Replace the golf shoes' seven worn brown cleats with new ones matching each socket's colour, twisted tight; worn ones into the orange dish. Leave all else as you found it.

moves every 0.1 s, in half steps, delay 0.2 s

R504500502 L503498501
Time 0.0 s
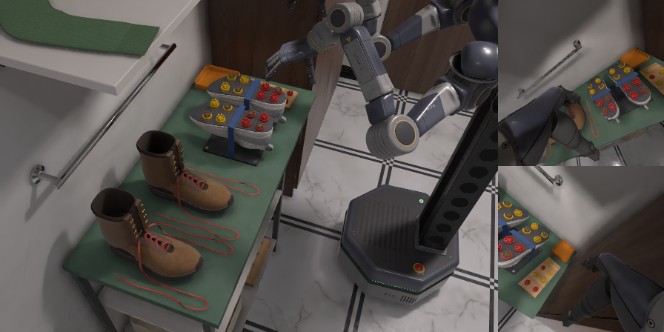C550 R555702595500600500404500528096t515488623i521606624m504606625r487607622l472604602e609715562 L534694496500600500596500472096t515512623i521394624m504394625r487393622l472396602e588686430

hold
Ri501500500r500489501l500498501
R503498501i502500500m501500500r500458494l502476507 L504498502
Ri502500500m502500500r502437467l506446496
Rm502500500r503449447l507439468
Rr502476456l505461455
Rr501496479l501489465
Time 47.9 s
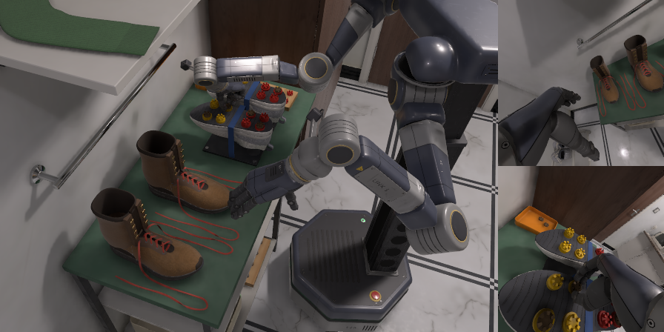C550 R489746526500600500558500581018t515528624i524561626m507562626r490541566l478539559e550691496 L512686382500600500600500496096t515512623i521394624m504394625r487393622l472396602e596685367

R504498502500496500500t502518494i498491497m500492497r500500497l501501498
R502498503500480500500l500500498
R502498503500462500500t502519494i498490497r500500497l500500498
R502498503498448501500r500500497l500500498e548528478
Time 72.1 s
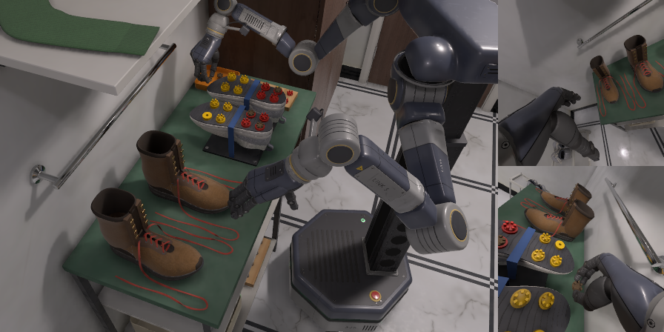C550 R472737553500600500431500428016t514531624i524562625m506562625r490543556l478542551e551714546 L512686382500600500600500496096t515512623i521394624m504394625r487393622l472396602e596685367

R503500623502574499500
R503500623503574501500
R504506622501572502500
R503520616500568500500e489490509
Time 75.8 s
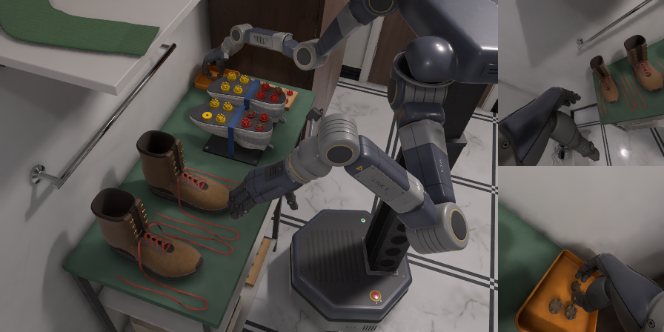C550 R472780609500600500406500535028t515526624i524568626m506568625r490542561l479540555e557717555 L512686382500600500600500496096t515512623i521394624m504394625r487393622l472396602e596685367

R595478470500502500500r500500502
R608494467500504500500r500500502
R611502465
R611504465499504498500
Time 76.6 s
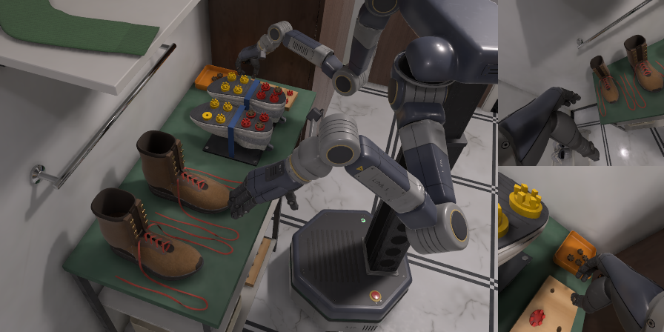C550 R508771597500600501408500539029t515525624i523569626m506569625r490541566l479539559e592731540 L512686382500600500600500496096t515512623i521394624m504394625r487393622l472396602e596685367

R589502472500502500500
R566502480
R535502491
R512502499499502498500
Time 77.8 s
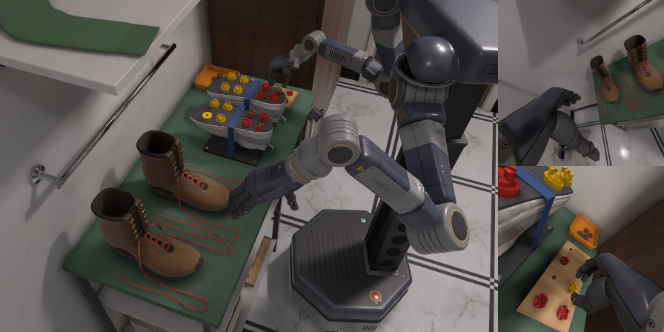C550 R535776589501600500409501542029t515525624i523569626m506569625r490541566l479539559e622728535 L512686382500600500600500496096t515512623i521394624m504394625r487393622l472396602e595685367

Rt500505500i500494500m500495500
R504502502t500505500i500493500m500495500
Rt500499500i500493499m500495500
Rt500499500i500492499m500500499
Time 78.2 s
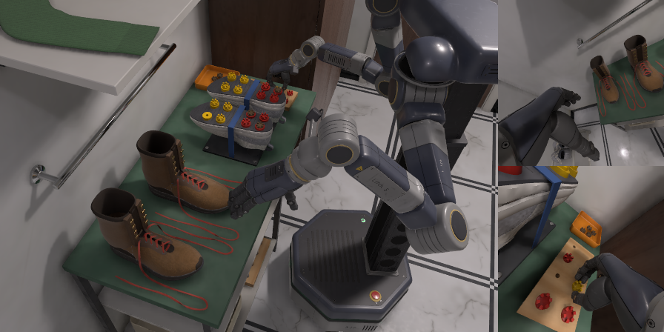C550 R534780589500600500409500542021t515529625i524565626m506565625r490541566l479539559e622728535 L512686382500600500600500496096t515512623i521394624m504394625r487393622l472396602e595685367

Rt501508498i500496499m500498499r500500499
Rt502516496i499496498m500496498r500500497l500500498
R503500501t502522493i498494497m499492497
R503488501t502519494i498493497r500500497l501500497
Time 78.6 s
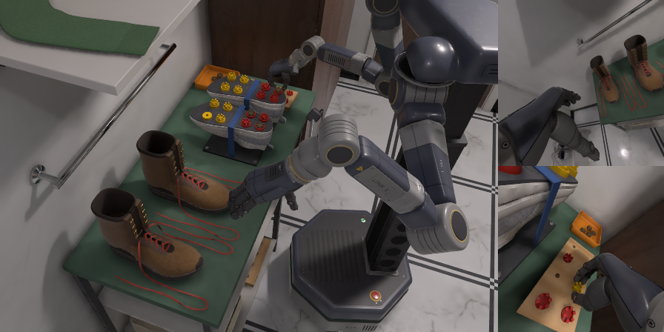C550 R534780589500600500409500542019t515527625i524559626m506563625r490541566l479539559e622728535 L512686382500600500600500496096t515512623i521394624m504394625r487393622l472396602e595685367

R503468501t501515496r500500497
R502440503t501511497i499494498m500493497l501501497
R502414503r500500497
R501392502l500500498
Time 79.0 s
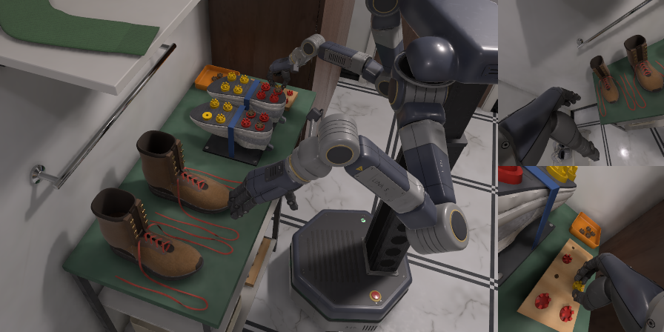C550 R535777589501600500409500542016t515531624i524561625m506563625r490540562l479539556e622728535 L512686382500600500600500496096t515512623i521394624m504394625r487393622l472396602e595685367

R499382498500498500500t501513496r499500497l500500498
R489382488500488500500t501515495i499493498m500492497l500500498
R477392472497476499500t501517495i499492498r500501498
R453422447497456499500m500491497r500501498l500501499
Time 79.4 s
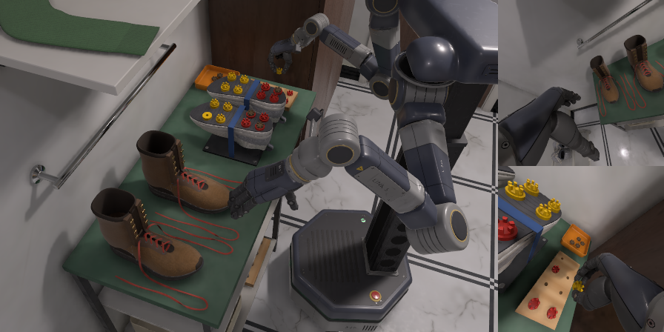C550 R534755589500600501409500542016t515531624i524561625m506563625r490540559l479540554e616729535 L512686382500600500600500496096t515512623i521394624m504394625r487393622l472396602e595685367

R433454424500438500500l500501499
R422480412500430500500t501514496i498493498m500492497r500501499
R421494411500428500500t500512497i499495498m500493497l500501499
R420500409498426501500i499494498r500501499
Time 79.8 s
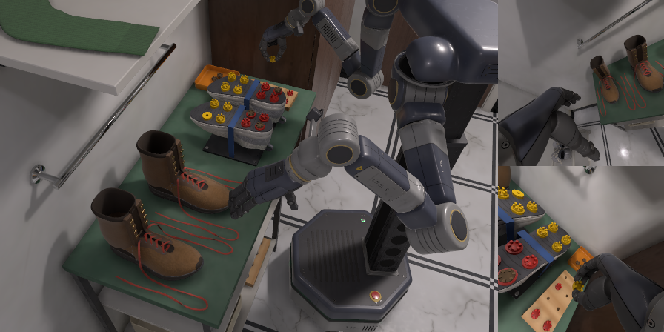C550 R525737577500600500401500512015t515531624i524560626m506563625r490541557l479541552e599732539 L512686382500600500600500496096t515512623i521394624m504394625r487393622l472396602e595685367

R420500409498426501500t501515496i499493498m499492497r499501499
R421498411500426500500t501517495m499491497r499501499e415480499
R421498411500428500500t502518494i498493497m499491496
R422500408498428501500r500501500
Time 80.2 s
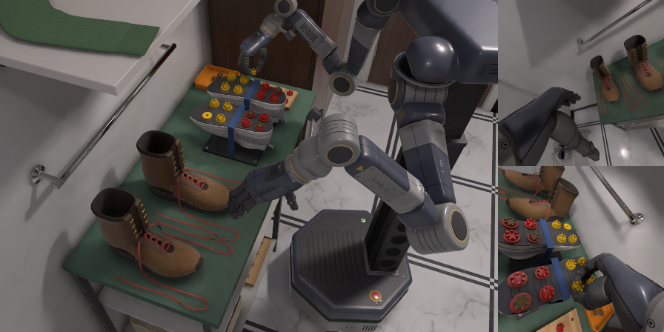C550 R507737557500600500409500458016t515530624i524560625m507563625r490542556l478542551e583730541 L512686382500600500600500496096t515512623i521394624m504394625r487393622l472396602e596685367

R423500409498428501500
R421498411498426501500
R422498412498428501500
R430500419498436501500
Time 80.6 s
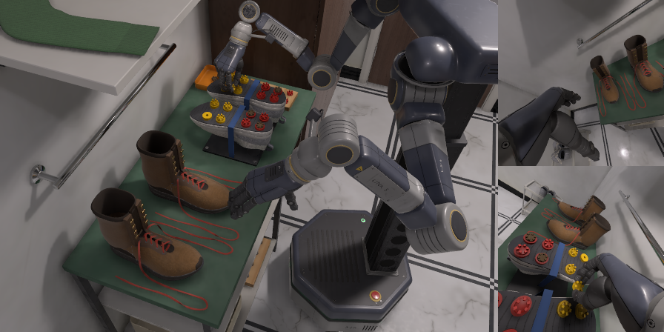C550 R492737539501600501440501420015t515531624i524560625m506563625r490543556l478542551e564723540 L512686382500600500600500496096t515512623i521394624m504394625r487393622l472396602e596685367

R440506432498446501500
R463520459499464503500
R486530483499484503500
R499524498
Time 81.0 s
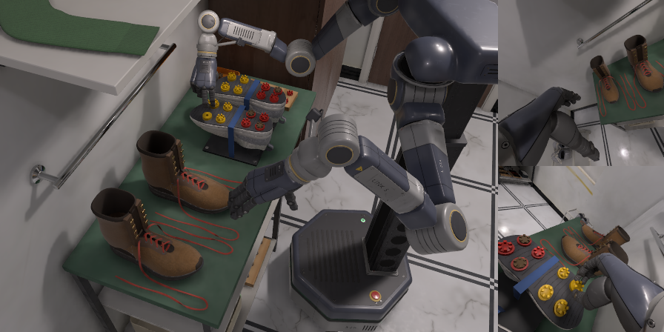C550 R474737519501600501492501400015t515531624i524560625m506563625r490543556l478542551e544708539 L512686382500600500600500496096t515512623i521394624m504394625r487393622l472396602e596685367

Rt500511497i499495499m500493497
hold
hold
R502506503
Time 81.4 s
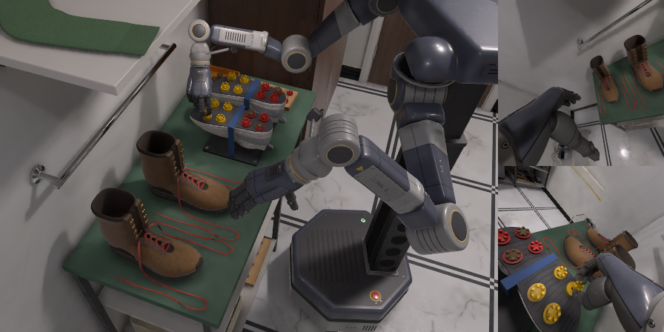C550 R472742516500600500499500400016t515531624i524561625m506563625r490543556l478542551e542706539 L512686382500600500600500496096t515512623i521394624m504394625r487393622l472396602e596685367

R502512503
R502512503500502500500
R502508503500504500500
R504506502500508500500
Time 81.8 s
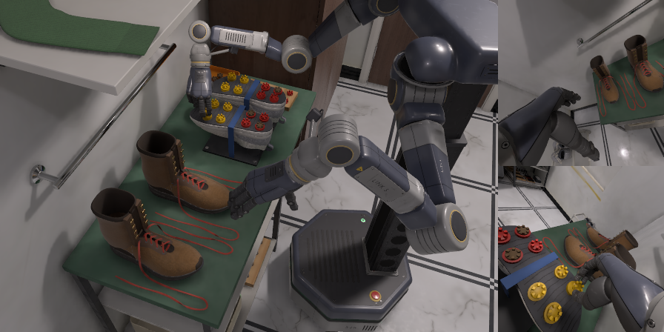C550 R472743516500600500499500400016t515531624i524561626m506563625r490543556l478542551e543706539 L512686382500600500600500496096t515512623i521394624m504394625r487393622l472396602e596685367

R504508502500510500500t500513496i499494498m500492497
Rt500515496m500491497
Rt501516495i499493498
Rt502517494m500490496
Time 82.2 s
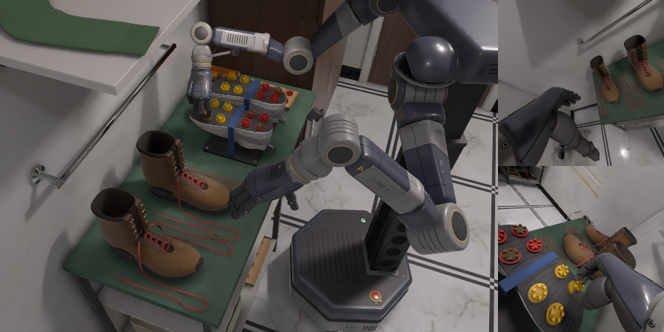C550 R472744516500600500495500400016t515531624i524560626m506563625r490543556l478542551e544707539 L512686382500600500600500496096t515512623i521394624m504394625r487393622l472396602e596685367

hold
hold
R501506504500504500500
R501504504500506500500
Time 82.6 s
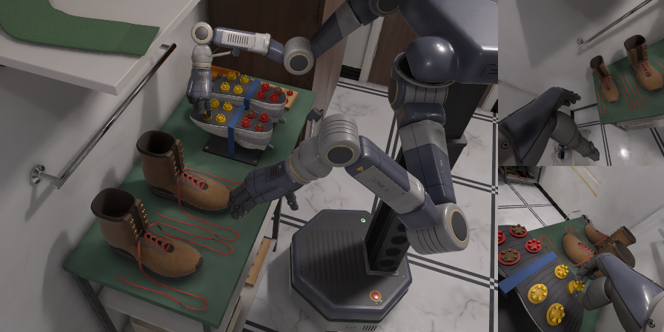C550 R472744516500600500493500400015t515531624i524560625m507563625r490543556l478542551e544707539 L512686382500600500600500496096t515512623i521394624m504394625r487393622l472396602e596685367

R501504504500508500500
R503504505500508500500
R506504506500508500500
R508504502500508500500
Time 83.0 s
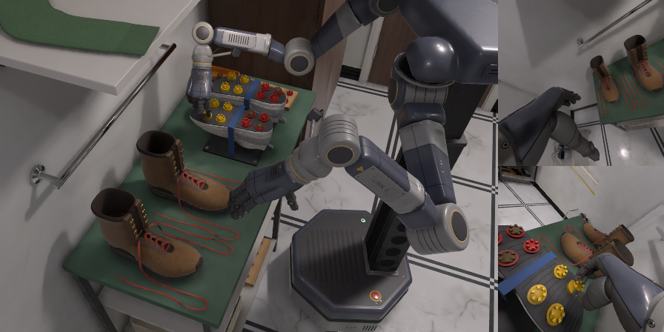C550 R472744517499600500489500401015t515531624i524560625m507563625r490543556l478542551e545708539 L512686382500600500600500496096t515512623i521394624m504394625r487393622l472396602e596685367

R507504500501508497500
R506504498501508497500
R503504498500508500500
R502504499500508500500
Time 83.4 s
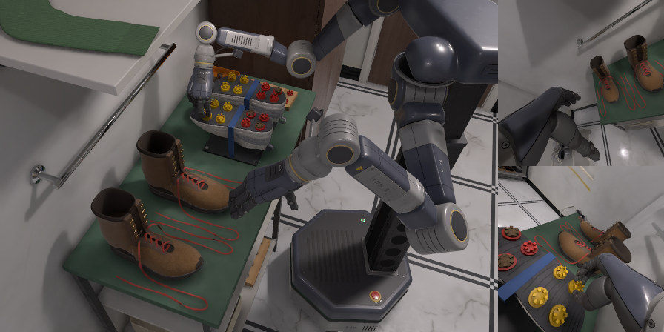C550 R472744517500600500484500401015t515531624i524560625m507563625r490543556l478542551e547710539 L512686382500600500600500496096t515512623i521394624m504394625r487393622l472396602e596685367

R502504499500508500500
R500504500500508500500
R499504503499508498500
R501504504499508498500
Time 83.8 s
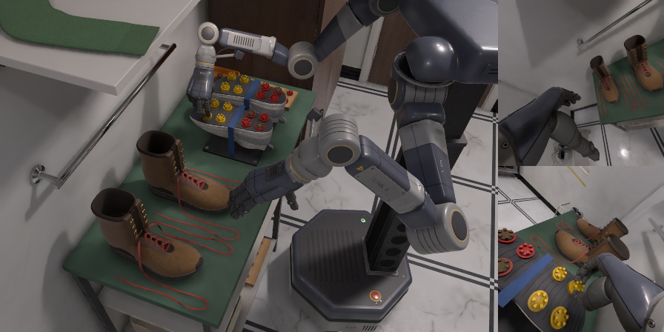C550 R472744516499600500478500403015t515531624i524559625m507562625r490543556l478542551e548711538 L512686382500600500600500496096t515512623i521394624m504394625r487393622l472396602e596685367

R503506505500510500500
R507508503500508500500
R506508501502504499500
hold
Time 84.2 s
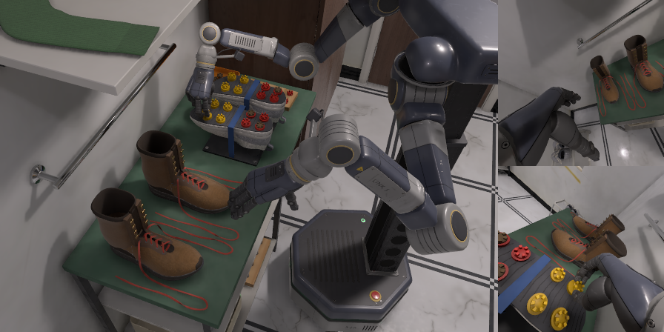C550 R472744516500600500471500404015t515531624i524560625m507563625r490543556l478542551e549712538 L512686382500600500600500496096t515512623i521394624m504394625r487393622l472396602e596685367

hold
R501506504500504500500
R498504504500506500500
R501504504499508498500
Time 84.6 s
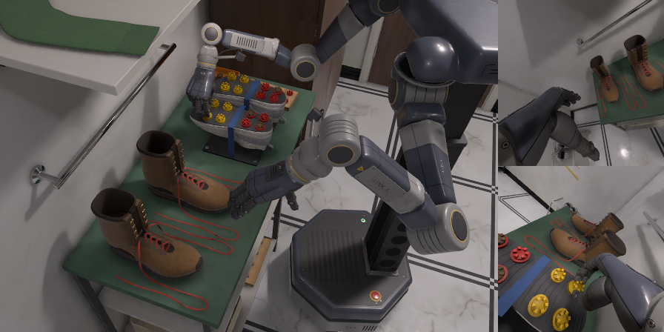C550 R472744516499600500470500405015t515531624i524559625m507562624r490543556l478542551e550713538 L512686382500600500600500496096t515512623i521394624m504394625r487393622l472396602e596685367

R504504507499508498500
R507504507502508499500
R508504504502508499500
R508504502500508500500
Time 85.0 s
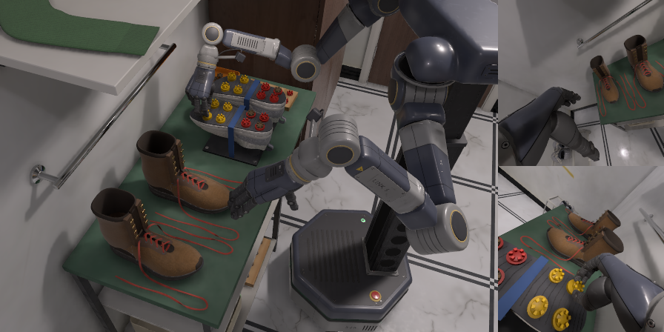C550 R471744517500600500465499406015t515531624i524560625m507562624r490543556l478542551e550713537 L512686382500600500600500496096t515512623i521394624m504394625r487393622l472396602e596685367

R508504502500508500500t503517495
R507504500500508500500
R506504498500508500500
R505504497499508498500
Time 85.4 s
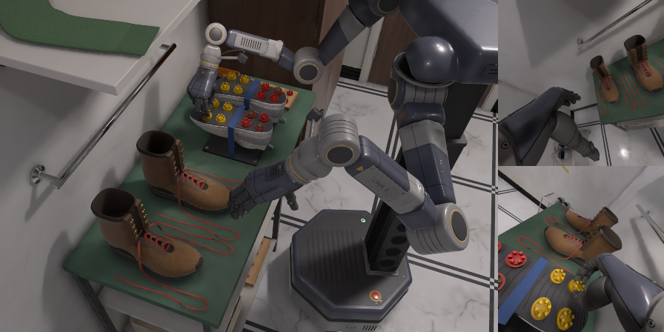C550 R472744517499600500459500409015t515531624i524560625m507563624r490543556l478542551e552715537 L512686382500600500600500496096t515512623i521394624m504394625r487393622l472396602e596685367

R504504495499508498500
R501504494502508499500
R499504496502508499500
R499504498500508500500
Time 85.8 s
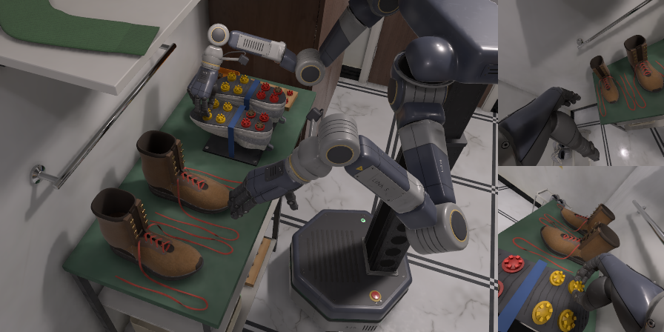C550 R472744517500600500454500411015t515531624i524560625m507562624r490543556l478542551e554716536 L512686382500600500600500496096t515512623i521394624m504394625r487393622l472396602e596685367

R498498501498508501500t500513497i499496499m499493497
R497496502498508501500t500514496m499493497
R495498503500508500500t500517495i499495498
R494498506500510500500t500519494i499494498m500491496
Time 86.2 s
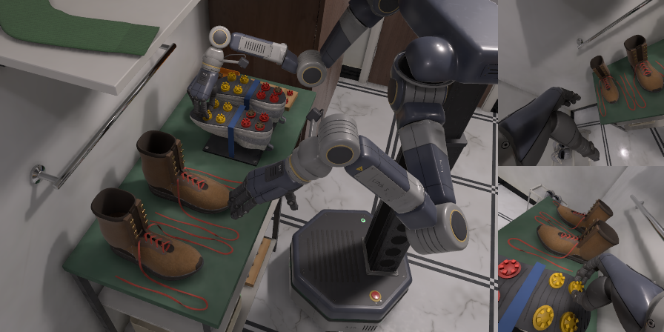C550 R472745516500600500449500414016t516530624i524559625m507562624r490543556l478542551e555717536 L512686382500600500600500496096t515512623i521394624m504394625r487393622l472396602e596685367

R496498508499510503500
R499500506499508503500
R502502503501508502500t499518495
hold
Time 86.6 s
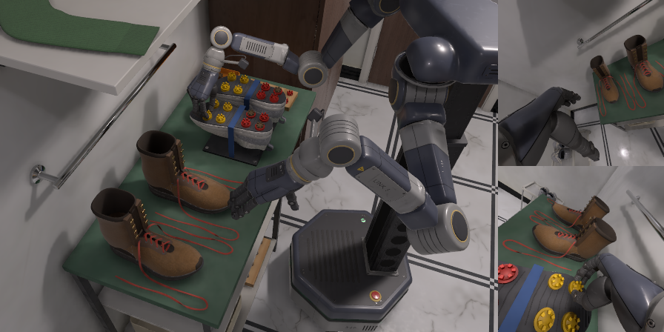C550 R472745516501600500443500418016t517530624i524560625m507562624r490543556l478542551e556717535 L513686382500600500600500496096t515512623i521394624m504394625r487393622l472396602e596685367

hold
hold
R501502502500528500500t500521493i498492497m499489495
R500502500500558500500t501529488i497487495m499485493e538520477
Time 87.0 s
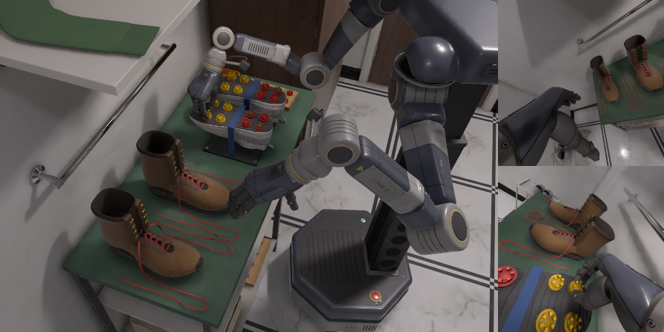C550 R472745516500600500440500420015t516530624i524560626m507562624r490543556l478542551e557718535 L512686382500600500600500496096t515512623i521394624m504394625r487393622l472396602e596685367

R501502502500580500500t502531487
R501502502500592500500m499484493
R501502502500596500500
R501502502501598502500
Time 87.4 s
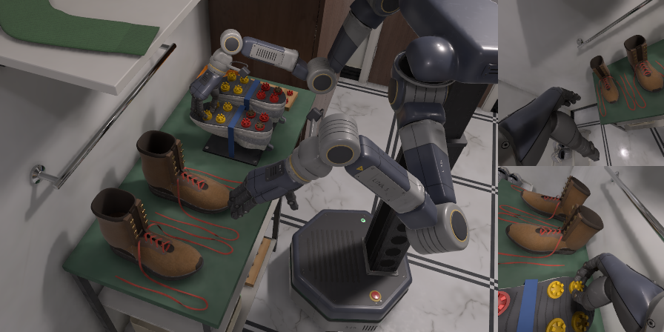C550 R472745516501600500416501446014t516531624i524559625m507562624r490543556l478542551e564722532 L512686382500600500600500496096t515512623i521394624m504394625r487393622l472396602e596685367

R501502502501598502500
R502502503500598500500
R502502503500598500500
R502502503500598500500
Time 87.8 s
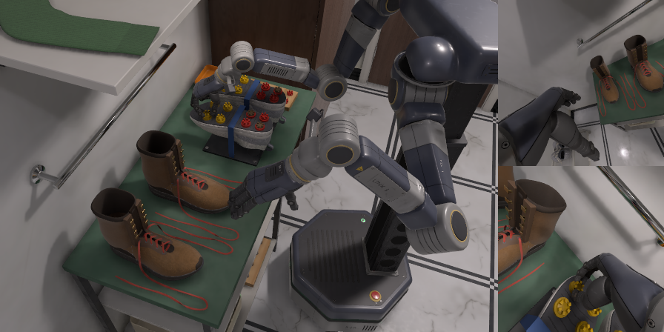C550 R472745516500600500401500515014t515531624i524559625m507562625r490543556l478542551e569723526 L512686382500600500600500496096t515512623i521394624m504394625r487393622l472396602e596685367

R504502502502598499500
R504502502502598499500
R504502502500598500500m498482491
R507500503500596500500
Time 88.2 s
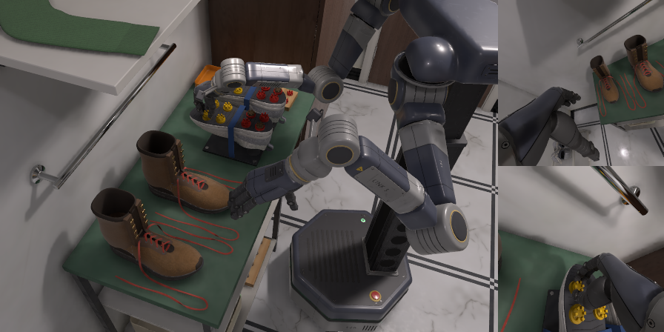C550 R472746516500600500436500577014t514532624i524559625m507563625r490543556l478542551e562717517 L512686382500600500600500496096t515512623i521394624m504394625r487393622l472396602e596685367

R507500503499586498500t509530488
R508500502499576498500
R511500502499562498500t515529488i498490496m497479490
R513500501499536498500
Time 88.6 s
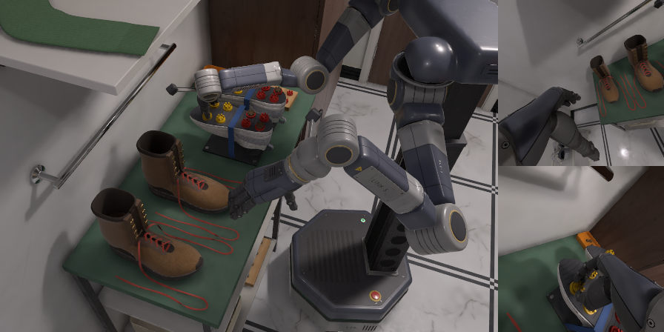C550 R471746516499600500500500600013t507533623i524557625m508564625r490543556l478542551e548701510 L512686382500600500600500496096t515512623i521394624m504394625r487393622l472396602e596685367

R512498499t520530488i498492497
R512498499496504498500
Rt522530487
Rt515520494i498495498m497485494
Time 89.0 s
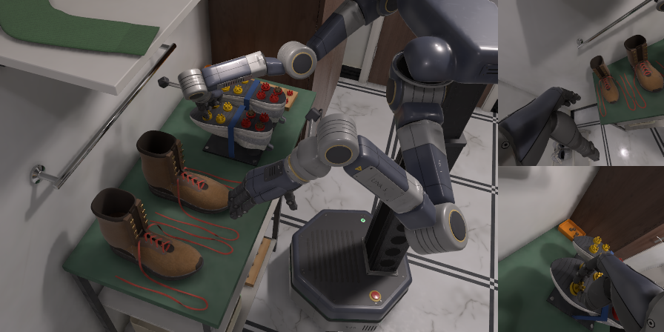C550 R471746516499600502528499596011t504533623i525555624m508564625r490543556l478542551e540690510 L512686382500600500600500496096t515512623i521394624m504394625r487393622l472396602e596685367

Rt504505499i499499499m499496499
Rt500499500i500501500m500501500
Rt500498500i500502500m501502500
Rt500497500i500502500m501503500
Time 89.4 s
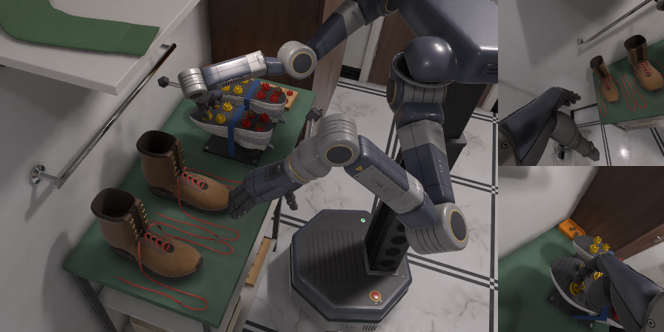C550 R471746516499600501528499596012t505533623i525556624m508565625r490543556l478542551e540690510 L512686382500600500600500496096t515512623i521394624m504394625r487393622l472396602e596685367

Rt501494500i500506500m500505500r500499501l500500501
Rt505495501i500508500m499504500r500497503l500499504
Rt508497501i499507500m498501500r500498506l500499503
R504492502t507497501i498506500r500499506l501498505
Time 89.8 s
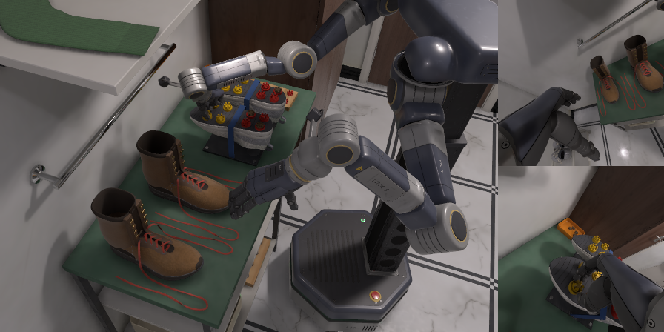C550 R472746516500600500529500596021t505529623i526562625m508568625r490543556l478542551e540690510 L512686382500600500600500496096t515512623i521394624m504394625r487393622l472396602e596685367

R506468501500498500500t505498500i498503500l500500503
R516452499500492500500t503498500r500500502l500500503
R538466492500482500500r500500502l500500502
R558488486500474500500r500500502
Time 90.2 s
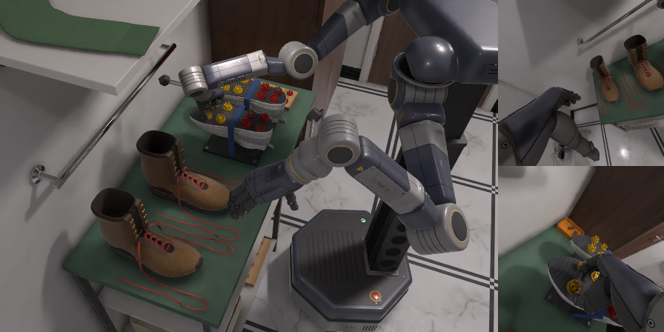C550 R472743516500600500528500596029t513525624i524569625m507570625r490541563l478540556e540690510 L512686382500600500600500496096t515512623i521394624m504394625r487393622l472396602e596685367

R570496482500468500500r500500502e577576485
R584498478500460500500l501500501e596574482
R599498472500452500500e615570481
R607498472500450500500r500500501e622562488
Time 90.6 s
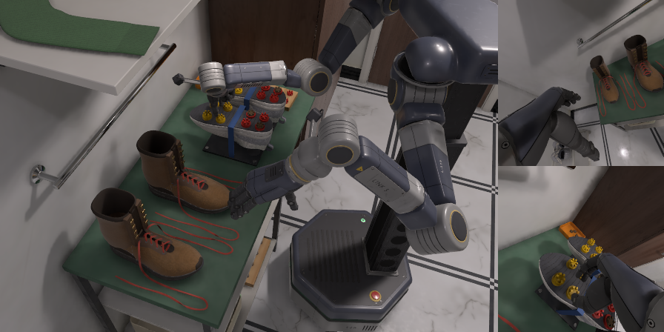C550 R483738513500600500511500599030t514524624i524570625m507570625r490541565l478540558e554705506 L512686382500600500600500496096t515512623i521394624m504394625r487393622l472396602e596685367

R606498475500450500500l500499501e617552499
R589500479500458500500e598536507
R568500483500468500500e573522509
R539500491501480497500e541510504
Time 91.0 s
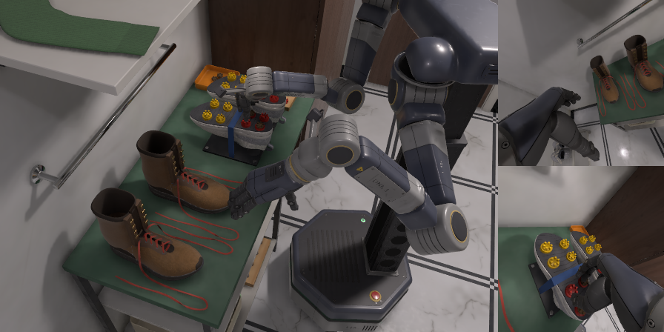C550 R505738507500600500473500596030t514524624i524570625m507570625r490540566l479540559e580719505 L512686382500600500600500496096t515512623i521394624m504394625r487393622l472396602e596685367

R515500497
hold
hold
R501498502
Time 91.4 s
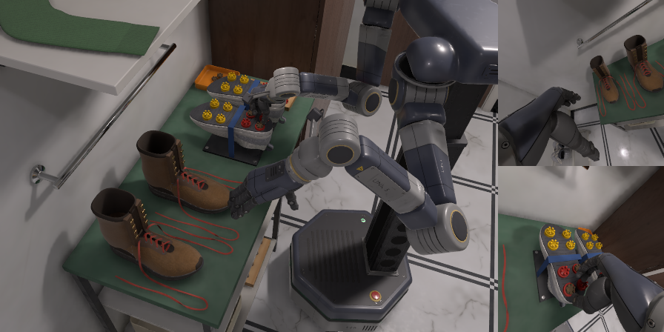C550 R514738504500600500458500591030t514524624i524570625m506570625r490540566l478539560e590722507 L512686382500600500600500496096t515512623i521394624m504394625r487393622l472396602e595685367

R501498502 B499499500
R499498503 B498499501
R497498502498502501500 B497498503
R497500502 B497497504
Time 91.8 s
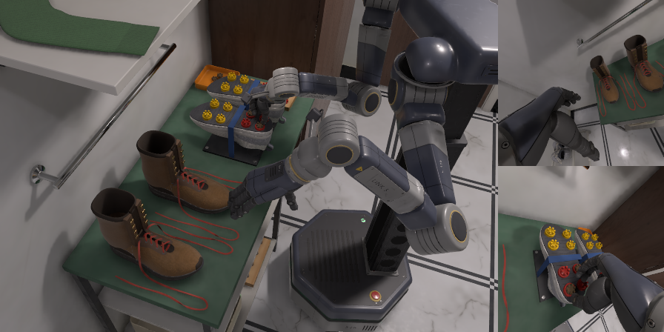C550 R514738504501600500458500591030t514524624i524570625m507570625r490540566l478539560e590722506 L512686382500600500600500496096t515512623i521394624m504394625r487393622l472396602e596685367

R494500502500502500500 B496496505
R492500503 B495496506
R491498501501504502500 B494495507
R491498501 B493494507
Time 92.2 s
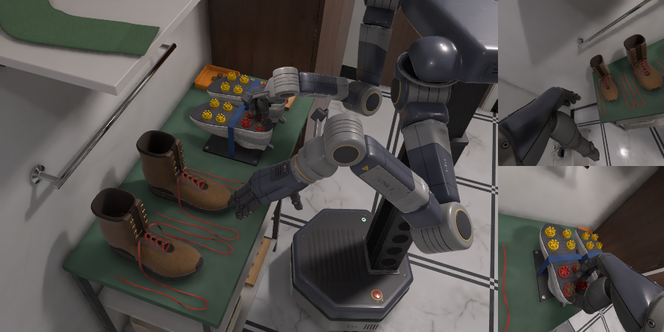C550 R514738504501600500458500591030t514524624i524570625m506570625r490540566l478539560e591722506 L515686382500600500600500497096t515512623i521394624m504394625r487393622l472396602e598685368

R488498503500504500500 B492493508
R486500504 B491493509
R485500503498504501500 B490492510
R484498501498504501500 B490491511
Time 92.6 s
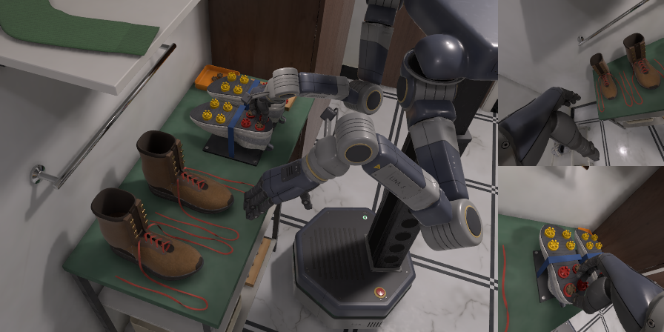C550 R514738504500600500459500591030t514524624i524570625m506570625r490540566l478539560e591720507 L520686382500600500600500499096t515512623i521394624m504394625r487393622l472396602e604685370

R482498502500504500500 B489491512
R481500503500506500500 B489491512
R479500502500506500500 B488490512
R479498502500506500500 B488490513
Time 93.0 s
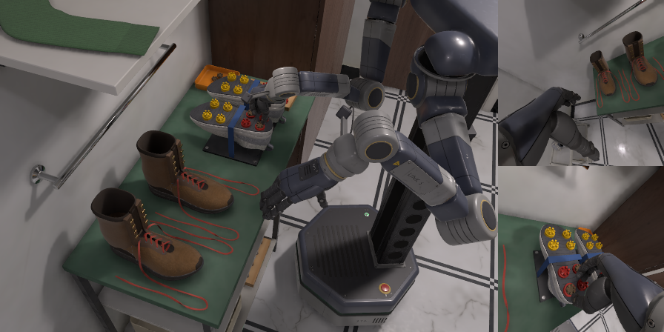C550 R514738504500600500458500591030t514524624i524570625m506570625r490540566l478539560e592718507 L529686383500600500600500503096t515512623i521394624m504394625r487393622l472396602e613685373

R479498502 B488490514
R479498502498504501500 B488489514
R478498503499506503500 B487489514
R479500504501506502500 B487489514
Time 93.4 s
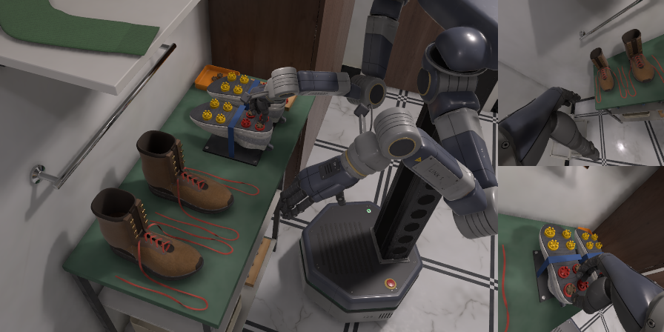C550 R514738504501600500459500591030t514524624i524570625m507570625r490540566l478539560e593716508 L538686383500600500600500507096t515512623i521394624m504394625r487393622l472396602e623685377

R478500503500506500500 B487489514
R479498502500506500500 B487489513
R478498503500506500500 B487490513
R478500503500504500500 B488490513
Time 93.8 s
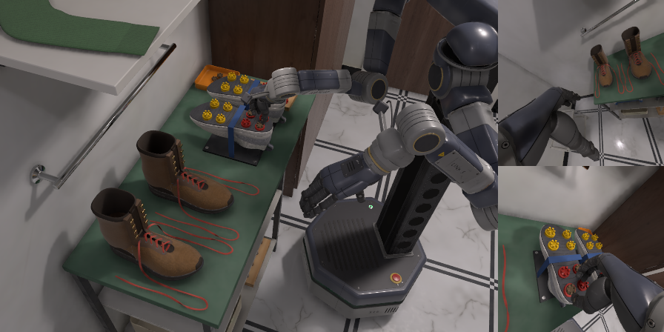C550 R514738504500600500459500591030t514524624i524570625m506570625r490540566l478539560e593713509 L549686385500600500599500511096t515512623i521394624m504394625r487393622l472396602e633685382

R479498502498504501500 B488490513
R481498503498506501500 B489490513
R482498502500506500500 B489490512
R482500502500504500500 B489491512
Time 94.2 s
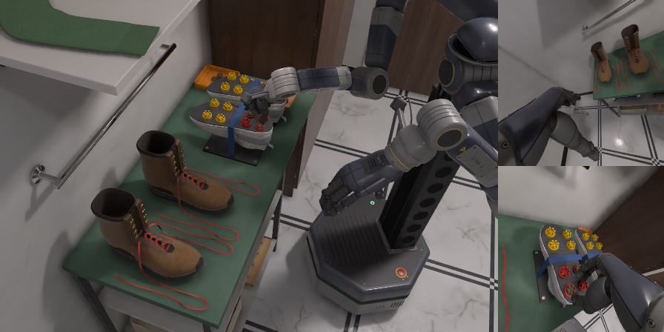C550 R514738504500600500459500591030t514524624i524570625m506570625r490540566l478539560e594710511 L558686386500600500599500515096t515512623i521394624m504394625r487393622l472396602e643685387

R482500502500504500500 B490492511
R485498503 B491492510
R487498502500504500500 B492493509
R487500502 B492493508
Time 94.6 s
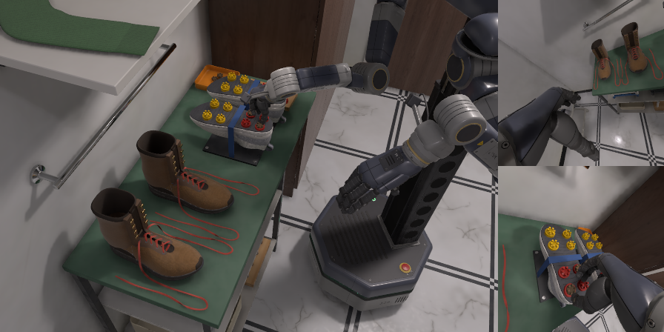C550 R514738504501600500459500591030t514524624i524570625m506570625r490540566l478539560e594707512 L567686388500600500598500519096t515512623i521394624m504394625r487393622l472396602e651685392

R488498503498504501500 B493494507
R492498503 B494495507
R494498502 B495496506
R494500502500502500500 B496496505
